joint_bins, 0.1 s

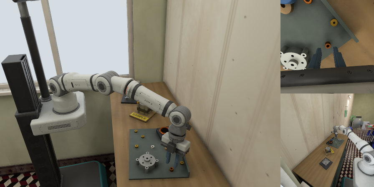R joints 49 68 35 -9 77 95, 526 -594 54, -12 -10 -99, 62 -78 0, 28. Torso joints 538. Camera 237 -1171 735, 22 85 -48, 97 -25 -1

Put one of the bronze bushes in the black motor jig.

127 127 132 125 124 121 65 128
